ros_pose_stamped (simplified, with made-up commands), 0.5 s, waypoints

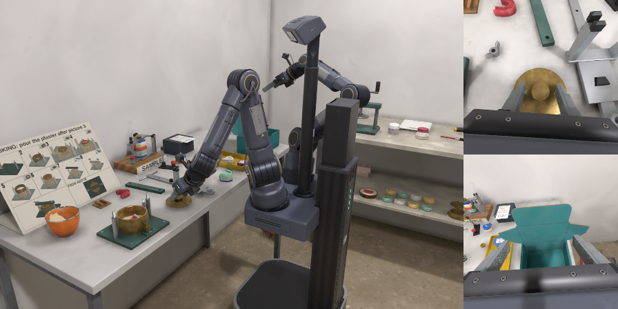R 273 -281 334, 82 0 -57, 0 -100 0, 110. L 318 402 29, 64 -11 -76, -18 -98 0, 52. Base. Camera -522 1384 677, 49 -80 -35, -85 -52 -1
right_pose: {position: {x: 0.2733, y: -0.2810, z: 0.3340}, orientation: {x: -0.887, y: -0.001, z: -0.462, w: 0.001}}
right_gripper: {position: 0.1100}
left_pose: {position: {x: 0.3180, y: 0.4021, z: 0.0289}, orientation: {x: 0.935, y: -0.083, z: 0.342, w: 0.030}}
left_gripper: {position: 0.0525}
base: {forward: 0.0000, left: 0.0000, turn_left: 0.000}

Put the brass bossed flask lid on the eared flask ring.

right_pose: {position: {x: 0.2733, y: -0.2808, z: 0.3341}, orientation: {x: -0.887, y: -0.001, z: -0.462, w: 0.001}}
left_pose: {position: {x: 0.3180, y: 0.4027, z: 0.0286}, orientation: {x: 0.935, y: -0.083, z: 0.342, w: 0.030}}
left_gripper: {position: 0.0154}
base: {forward: -0.0001, left: 0.0001, turn_left: 0.000}
